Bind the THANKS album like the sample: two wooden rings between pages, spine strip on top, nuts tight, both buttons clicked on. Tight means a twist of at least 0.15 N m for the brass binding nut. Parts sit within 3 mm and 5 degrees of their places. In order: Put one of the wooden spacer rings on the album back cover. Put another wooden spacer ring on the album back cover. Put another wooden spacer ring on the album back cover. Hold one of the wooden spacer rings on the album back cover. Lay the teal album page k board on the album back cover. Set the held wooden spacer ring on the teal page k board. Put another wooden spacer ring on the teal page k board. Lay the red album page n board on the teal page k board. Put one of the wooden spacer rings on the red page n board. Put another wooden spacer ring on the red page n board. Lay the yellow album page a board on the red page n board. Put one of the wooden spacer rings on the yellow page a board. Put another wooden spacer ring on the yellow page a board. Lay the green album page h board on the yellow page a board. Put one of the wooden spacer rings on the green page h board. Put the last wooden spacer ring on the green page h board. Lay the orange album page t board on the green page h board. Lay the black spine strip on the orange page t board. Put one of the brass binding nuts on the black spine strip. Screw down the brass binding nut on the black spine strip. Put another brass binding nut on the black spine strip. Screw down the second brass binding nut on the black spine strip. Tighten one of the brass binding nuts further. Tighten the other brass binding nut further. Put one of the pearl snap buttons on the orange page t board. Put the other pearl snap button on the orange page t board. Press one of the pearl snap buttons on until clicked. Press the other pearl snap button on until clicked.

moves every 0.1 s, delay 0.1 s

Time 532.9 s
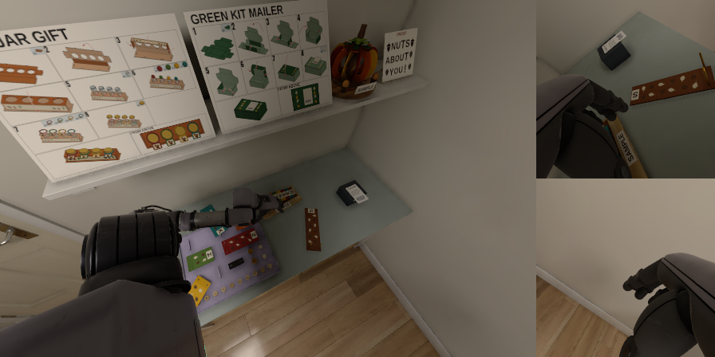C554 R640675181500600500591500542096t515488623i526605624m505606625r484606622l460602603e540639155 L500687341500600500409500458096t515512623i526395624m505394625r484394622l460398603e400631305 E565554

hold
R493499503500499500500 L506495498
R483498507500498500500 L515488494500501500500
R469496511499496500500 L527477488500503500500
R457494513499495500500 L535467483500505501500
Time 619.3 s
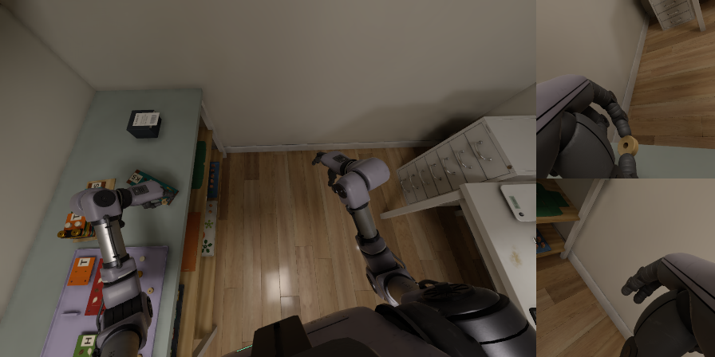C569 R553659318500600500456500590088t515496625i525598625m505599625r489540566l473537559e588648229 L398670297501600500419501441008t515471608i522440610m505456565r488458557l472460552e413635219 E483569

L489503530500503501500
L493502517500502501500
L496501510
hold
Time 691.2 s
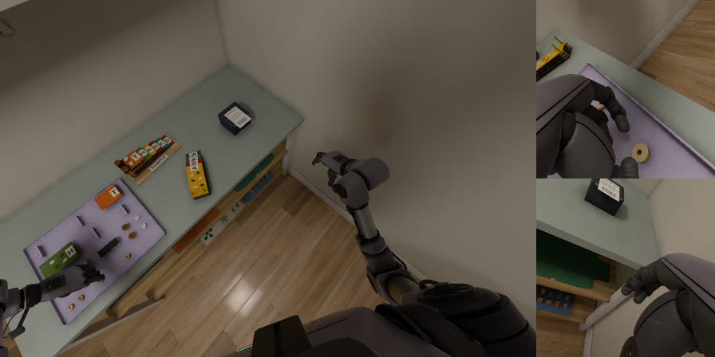C569 R552658318500600500457500590088t515496625i525598625m505599625r489540566l473537559e585647229 L338690222500600500414500449015t515475609i523433610m505457575r489460566l473462560e380609180 E483569

L500516500
L499507500
L500503500
hold
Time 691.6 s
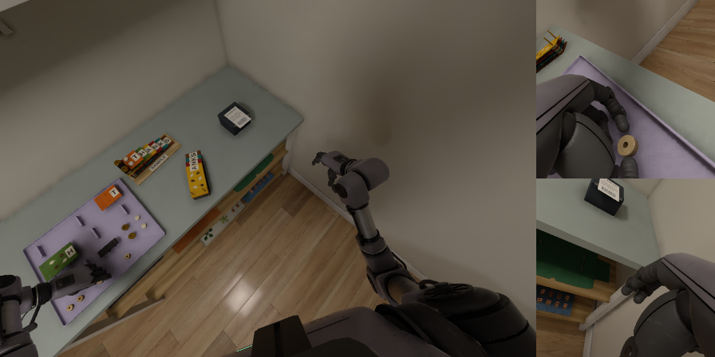C569 R552658318500600500457500590088t515496625i525598625m505599625r489540566l473537559e585647229 L338694222500600500414500449015t515475608i523433609m505457575r489460566l473462560e381612184 E483569

hold
Lt500496500i500503500
L501500500t500495500i499505500
hold
L500500500i499505500
Li499504500
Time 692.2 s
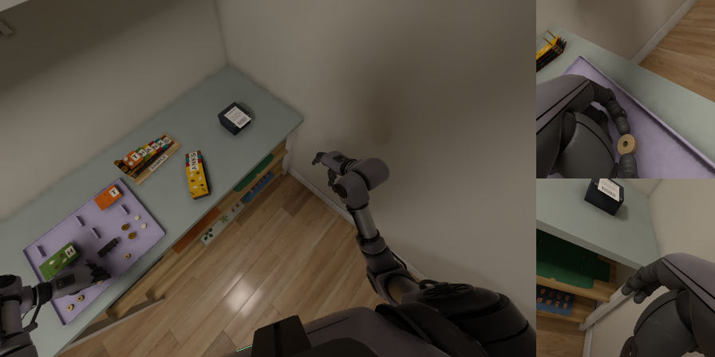C569 R552658318500600500457500590088t515496625i525598625m505599625r489540566l473537559e586647229 L338694222500600500414500449008t515470608i522438610m505457575r489460566l473462560e381612184 E483569

Lt500503500i500501500
Lt501500499i500502499m500500499r500500499l500500499
Lt501498498i500503498m500500497r500500497l500500497
hold
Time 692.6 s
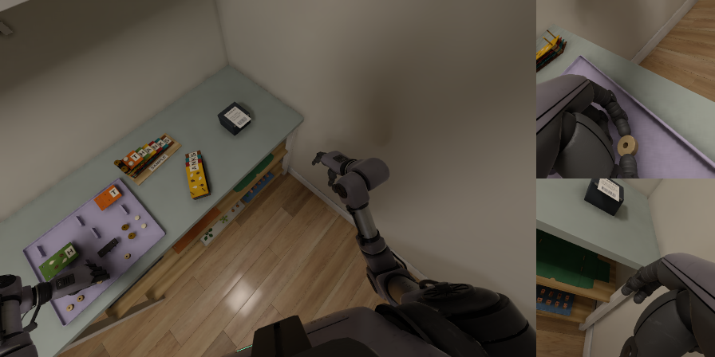C569 R552658318500600500457500590088t515496625i525598625m505599625r489540566l473537559e586647229 L338694222500600500414500449009t516471608i522439609m505457574r489460565l473462559e381612184 E483569

Lt500496499i500504498m500500497r500500497l500500497
Li500504499m500500497r500500497l500500498
Lm500500497l500500498
Lm500500497r500500497l500500498
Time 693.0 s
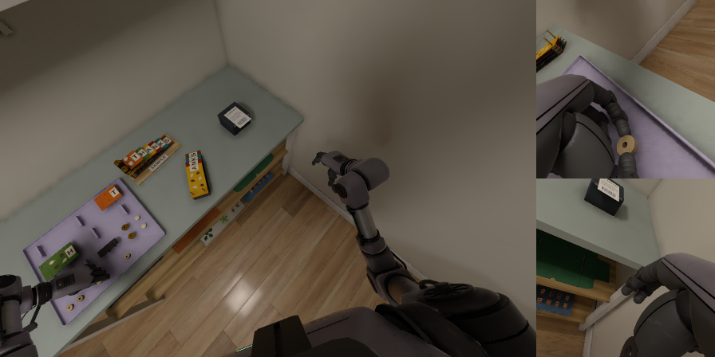C569 R552658318500600500457500590088t515496625i525598625m505599625r489540566l473537559e586647229 L338694223500600500414500449007t515470608i522441609m505456569r489460561l473462556e381612184 E483569

Lt501496499i500504498m500500497l500500498
Lm500500497r500499498l500499498
hold
Lm500499498r500499499l500499499
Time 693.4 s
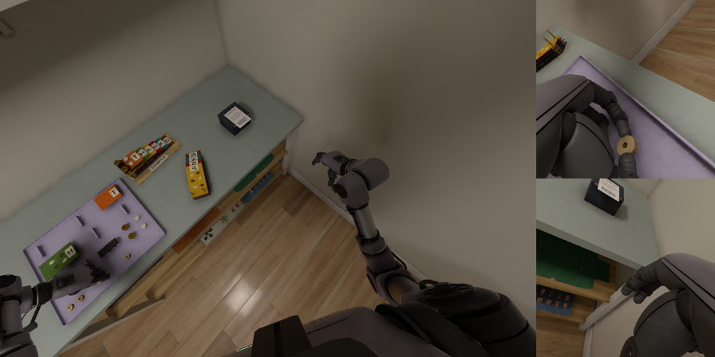C569 R552658318500600500457500590088t515496625i525598625m505599625r489540566l473537559e585647229 L338694223500600500414500449007t515470608i522441609m505456566r488459558l473461553e381612184 E483569

hold
hold
L500494500
L501487501
L508483508500499500500
